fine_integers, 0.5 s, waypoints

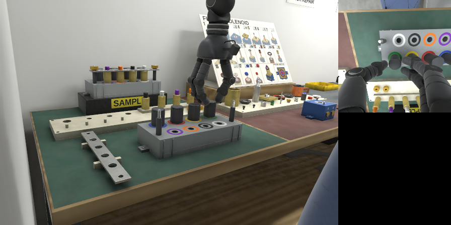R 592 -99 113, 0 1 -100, 9 100 1, 34, tips 0 -29 177, 15 28 178, -15 27 178. Base. Camera 55 386 268, 81 -51 -28, -52 -85 4
59188,-9865,11320,-1366,-31352,-87,3415,0,-2905,17655,1517,2772,17782,-1517,2749,17787,0,0,0

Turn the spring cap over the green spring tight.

59501,-9740,11346,13305,-28475,-62,3389,0,-2884,17629,1517,2763,17776,-1517,2692,17771,1,4,-2
